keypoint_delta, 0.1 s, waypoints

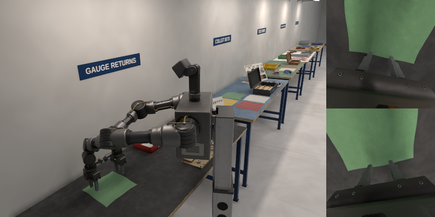R -340 925 1352, 0 100 0, -77 0 64, 46. L -470 925 1199, 0 100 0, 77 0 -64, 46. Base. Camera 985, -2 34 94, 100 5 0

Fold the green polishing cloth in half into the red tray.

R501523498500500498500500498 L504522494501500503500499502 B500500500
